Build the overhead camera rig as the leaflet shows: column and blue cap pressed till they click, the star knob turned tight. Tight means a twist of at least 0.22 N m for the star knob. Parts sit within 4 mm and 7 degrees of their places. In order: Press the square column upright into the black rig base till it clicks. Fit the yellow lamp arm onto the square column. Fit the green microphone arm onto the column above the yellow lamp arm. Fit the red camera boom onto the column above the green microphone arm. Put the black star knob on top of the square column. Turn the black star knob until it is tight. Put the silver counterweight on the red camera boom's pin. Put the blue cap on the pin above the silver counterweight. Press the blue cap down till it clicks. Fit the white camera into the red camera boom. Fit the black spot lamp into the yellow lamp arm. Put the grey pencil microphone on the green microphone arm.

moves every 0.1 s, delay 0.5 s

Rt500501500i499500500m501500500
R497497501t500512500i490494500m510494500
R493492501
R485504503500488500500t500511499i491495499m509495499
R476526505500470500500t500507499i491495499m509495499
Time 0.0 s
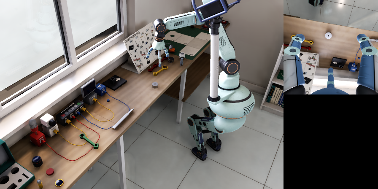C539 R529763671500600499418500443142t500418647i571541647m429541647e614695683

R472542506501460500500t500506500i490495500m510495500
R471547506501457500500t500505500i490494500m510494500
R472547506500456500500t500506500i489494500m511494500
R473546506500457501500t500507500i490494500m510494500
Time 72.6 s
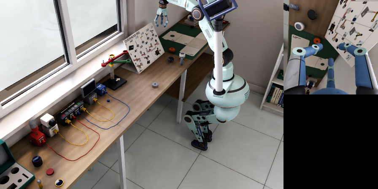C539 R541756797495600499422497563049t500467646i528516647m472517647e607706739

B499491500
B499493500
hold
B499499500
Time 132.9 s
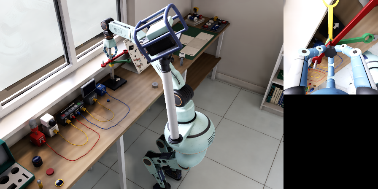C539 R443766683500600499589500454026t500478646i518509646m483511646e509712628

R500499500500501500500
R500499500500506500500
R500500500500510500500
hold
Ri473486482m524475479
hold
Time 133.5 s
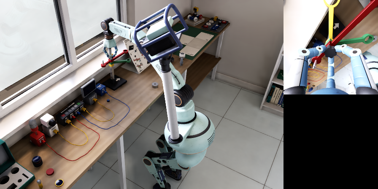C539 R443766683500600500590500456025t500478646i517510645m483511646e509712628

hold
Rt500518491i480489488m519481486
R500499500500498500500t500505498i494497497m505494497
R500499500500495500500t500499500i501500500m499501500
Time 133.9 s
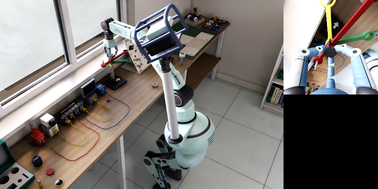C539 R443766683500600499586500449026t500478646i518509645m484511646e509712628

R500499501500489500500t500497500i503502500m497502500
R500499501500472499500t500495500i505503500m495503500
R500499500500456499500t500494500i506504500m493503500
R499499500500449500500
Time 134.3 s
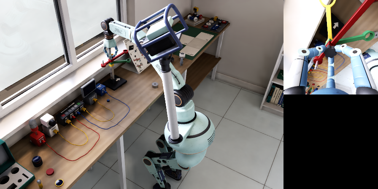C539 R443766683500600499586500449026t500478646i518509646m484511646e509712628

R499499500500448500500t500499501
R500499500500449500500
R500499500500447500500
R500499500500447500500
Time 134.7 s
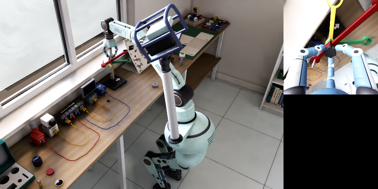C539 R443766684500600500595499470033t500474646i521511646m480513646e509712628

R500499500500447500500
R500499500500447499500
R500499500500451499500
R499500500500470500500
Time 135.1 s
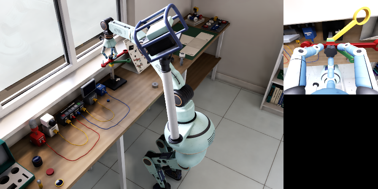C539 R443765684501600500589500545043t500470647i525514646m474515646e508712628

hold
hold
hold
Rt500506500i497498501m504498501
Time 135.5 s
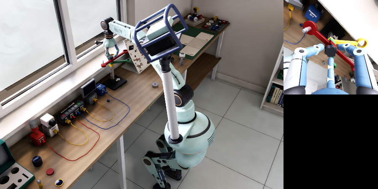C539 R443765684500600501529499596043t500471647i525514646m474515646e509712628

R500500500500503500500
R500500500500506500500t500506499i496498500m504497500
R500500500500510500500t500506500i495497500m505497500
R500500500500519500500t500506500i495497500m505497500
R500500500500527500500t500500499i495498500m505497500
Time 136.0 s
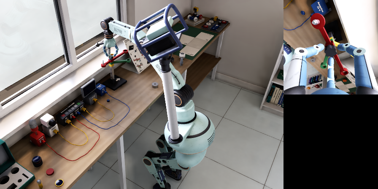C539 R443765684500600501503499600043t500471647i525514646m474515646e509712628

R500500501500531500500t500506497i493497497m507495497
R500501501500532500500t500516492i480491489m519488489
R500500500500531501500t500526487i470485480m528482480
R500500500500532501500t500528484i468484478m529479477
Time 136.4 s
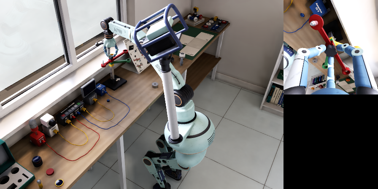C539 R443765684500600501512499599033t500477647i522512647m478513647e509712628

R500499500500532500500t500527485i468486479m526476479
R500499500500530500500i467488479m523474480
R500499501501523500500i465489478m522473480
R500499501501516500500i465490478m521472480
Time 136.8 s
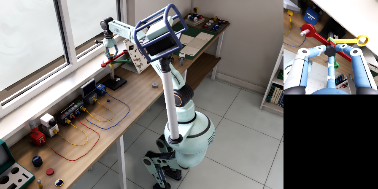C539 R443765684501600500553499585028t500478647i520510646m482513647e508713628

R500500500500500500500
hold
Ri464491478m521471480
hold
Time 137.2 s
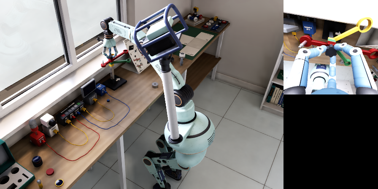C539 R443765683500600500585500552027t500479646i521507646m486516645e508713628

Ri464492478m520470480
hold
R500500500500504500500
R500500500500510500500
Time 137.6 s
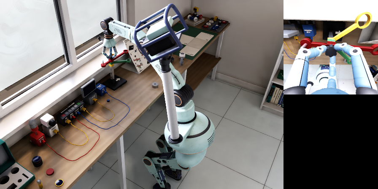C539 R443765683501600500589500546027t500479646i521507646m486515645e508712628

R500500500500513500500t501526486i463493478m521470480
R500500500500514500500
R501500500500511500500t501526485i463495478m520468478
Rt501527485i465497479m521466477
Rt501526485
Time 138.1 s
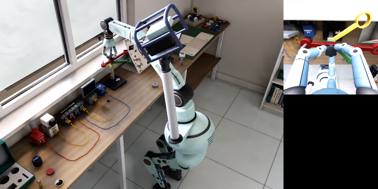C539 R443765683501600500590499543027t500479646i521507646m485513645e508713628

Rt501526485i465499480m521465477
R500500499500500500500t501526485i465500480m520465477
Rt501526485m520464476
Rt501526485i465501480
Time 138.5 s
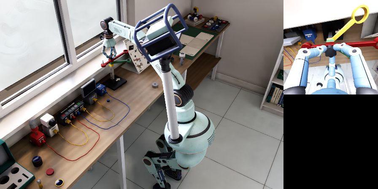C539 R443765684501600500596499529026t500479646i519505645m484515646e508713628

R501500499t501526485
Rt501526485
Rt501515493i479497490m514478489
R501500498500503500500t500502500i498500500m502498500
R501500497t500498500i502501500m499501500
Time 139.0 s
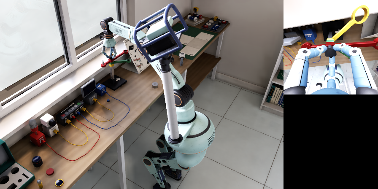C539 R443765684501600500595499530026t500479646i519506645m483515646e508713629

Rt500497500i503503500m496502500
Rt500491499i506507500m490503500
Rt500480499i516514500m480506500
Rt500483500i517515500m484505500
Rt500490500i510510500m490503500
Ri502504500m497500500
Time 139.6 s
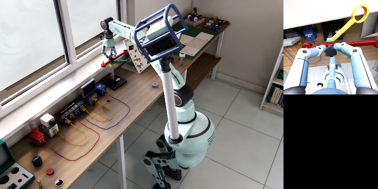C539 R443765684501600500596500528031t500477647i523505646m483516646e508713628

hold
hold
hold
R500494500i499500500
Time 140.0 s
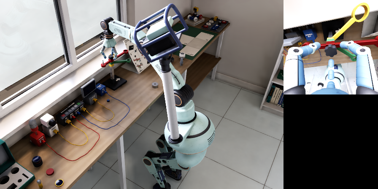C539 R443765683501600500596499528065t500459646i537519646m466521646e508713628

R501481500
R511474499500502500500
R530477498500505500500
R547488497500508500500
R554504495500509500500
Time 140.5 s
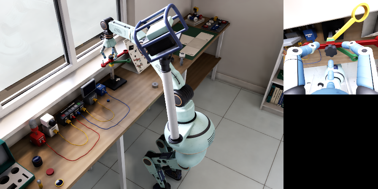C539 R443765683501600500596499528067t500458646i536521646m465521646e508713628

R555516495500510500500
R554521495500510500500
R555522496500510499500
R555522496500510499500
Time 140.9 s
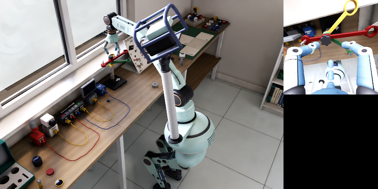C539 R451755683500600500597500523067t500458646i536521646m465521646e513708626

R555523495500510499500
R554523495500510499500
R554524496500509499500
R552526496500509500500
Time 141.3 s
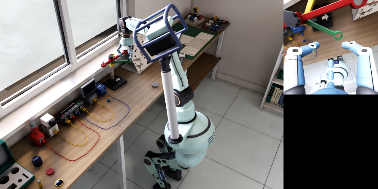C539 R475762681500600500600500508067t500458646i536521646m465521646e529694615

R548531496500510500500
R542538497500510499500
R533546498500510499500
R522552498501510499500
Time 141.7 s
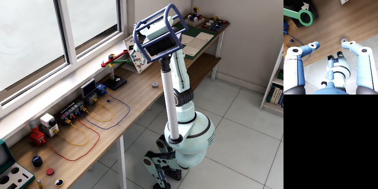C539 R500773679500600500600500492067t500458646i536521646m465521646e540689606

R513551499501508499500
R506544499500506500500
R501532500500504500500
R500520500
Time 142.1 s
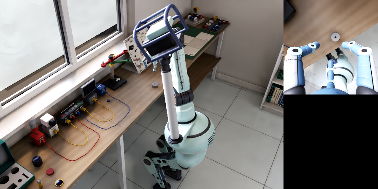C539 R520788677499600500597501477067t500458646i536521646m465521646e543687602

R500511499
hold
R500501500
hold
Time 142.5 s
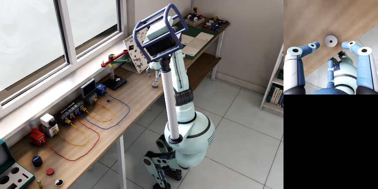C539 R525809677500600500594500466067t500458646i536521646m465521646e541690611

hold
hold
R500505502
R500511503
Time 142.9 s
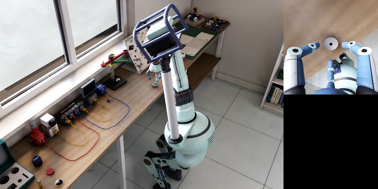C539 R525813677500600500594500466067t500458646i536521646m465521647e540691615

R500518503500499500500
R500521501
R500520500
R500516499
R500510500
R500506500
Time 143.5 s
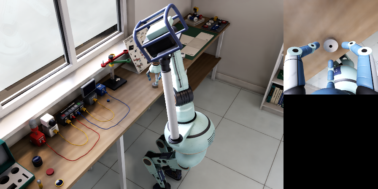C539 R525816677500600500594500466067t500458646i536521646m465521646e539692617

R500503500
hold
hold
hold
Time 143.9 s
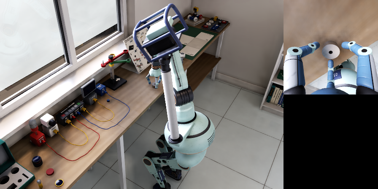C539 R525824677500600500594500467067t500458646i536521646m465521646e537695623

hold
Rt500504500i496498500m504497500
hold
Rt500504500i496498500m504497500
Rt500504500i496498500m504498500
Rt500504500i496498500m504498500
Rt500504500i496498500m504498500
Rt500504500i496498500m504498500
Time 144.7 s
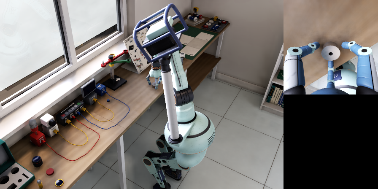C539 R525825677500600500594500467066t500459646i535520646m465520647e536695624

Rt500504500i496498500m504498500
Rt500504500i497498500m504498500
Rt500504500i499499500m500501500
Rt500507498i490494497m511494496
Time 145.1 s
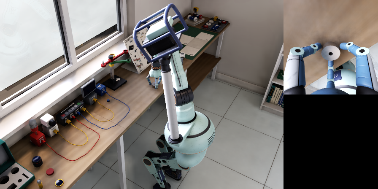C539 R525825677500600500594500467054t500464646i530518646m470517647e536695624

Rt500523490i471483484m530483483
R500500500t500536480i457475467m543475466
Rt500538476i455474462m545474461
Rt500537477m544474462
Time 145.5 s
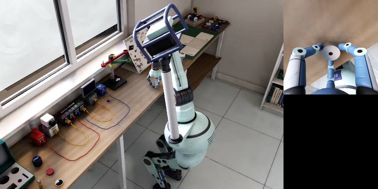C539 R525825677500600500594500466047t500469646i527516647m473515647e536695624

Rm544474463
Rt500536479
hold
hold
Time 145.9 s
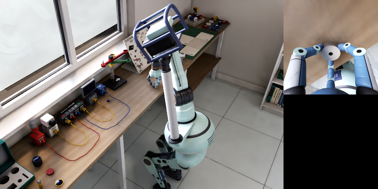C539 R525826677500600500594500466042t500471646i525514646m476515646e536695624

hold
hold
R500498500
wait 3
R500486500
R498471500500499500500
R488459497500496500500
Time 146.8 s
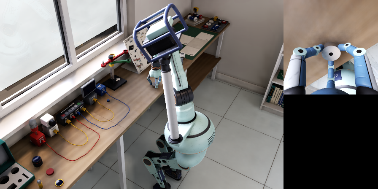C539 R525825677500600500594500467041t500472645i525515646m476515645e536695624

R477454495500493500500i455475463m543472463
R466455495500490500500
R459462493499489500500
R454466492499490500500
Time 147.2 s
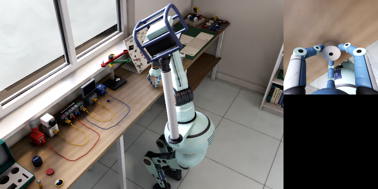C539 R525821678500600500594500467041t500472645i525515646m476515645e537695622

R452469492500490500500
R452471492500489500500
R451471492500489500500
R451471492499490501500
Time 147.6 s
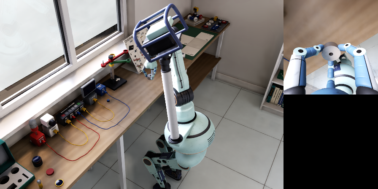C539 R513803676500600501598500478041t500472645i525515646m475515645e540690610

R451470492499490501500
R453471492500490500500
R452471492500489500500
R451471491500489501500
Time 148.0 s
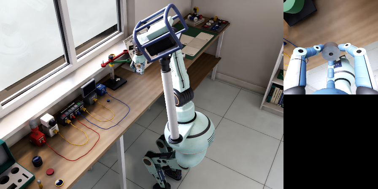C539 R492789672501600501600499494041t500472645i525515646m475515645e538689608

R452471492500490501500
R451470492500490501500
R453472492500490501500
R460476493500491500500
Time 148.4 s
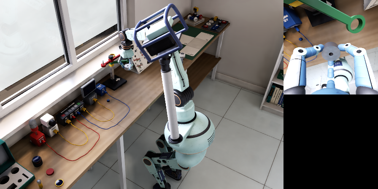C539 R471776668501600500599499510041t500472645i525515646m475515645e532692610

R469480495500493500500
R479486497500496501500
R488492498500498501500
R495496499
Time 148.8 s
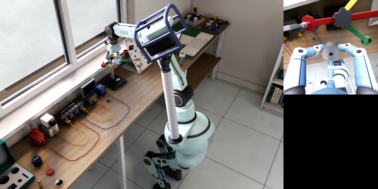C539 R449764665501600501597499526041t500472645i525515646m475515645e522697614

hold
hold
hold
hold
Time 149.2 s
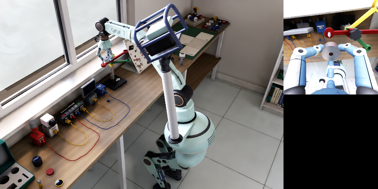C539 R437756663501600501594499535041t500472645i525515646m475515645e511705617

hold
hold
R500500500i455475462m544474463
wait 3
R497500503
R492501507
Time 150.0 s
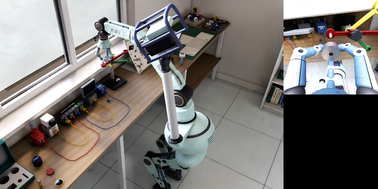C539 R436756663500600501594499535041t500472645i525515646m475515645e510706618

R487502511
R485504512
R488507509
R494509504
R498506501500499500500
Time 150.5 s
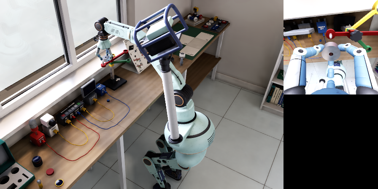C539 R436756663500600501594499535041t500472645i525515646m475515645e509707618

R500504500
hold
hold
hold
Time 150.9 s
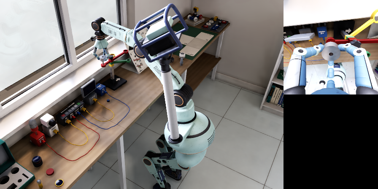C539 R430759668501600500594499535041t500472645i525515646m475515645e502715623

hold
hold
hold
R500500500
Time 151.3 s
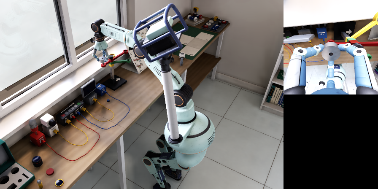C539 R430761668501600500593499536041t500472645i525515646m475515645e502715623

R500502500
R501504500
R501504500
R500505500
R500504500
R500504500
R500504500
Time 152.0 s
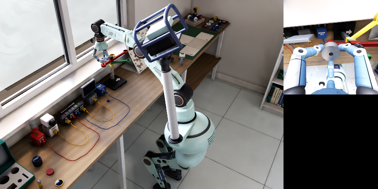C539 R430762668501600500593499536041t500472645i525515646m475515645e502715623

R500505500
R501504500
R501504500
R500504500
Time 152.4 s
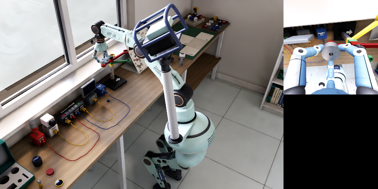C539 R430764668501600500593499536041t500472645i525515646m475515645e502714622

R500504500
hold
hold
R500501500t500528486i462480474m536478475
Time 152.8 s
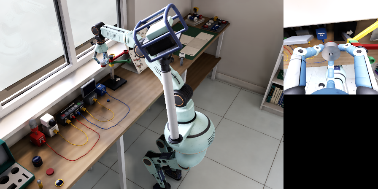C539 R430767668501600500593499536041t500472645i525515646m475515645e503714622

Rt500510496i485492494m514492494
R500500500t500499500i501500500m499500500
Rt500497500i503501500m498501500
Rt500496500i504502500m497502500
hold
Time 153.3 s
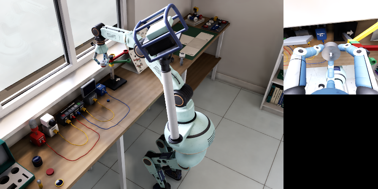C539 R430768668501600500593499536041t500472645i525515646m475515645e503714622

Rt500498500
Rt500498500i502501500m497502500
Rt500498501i502501500
Rt500497501i502501500
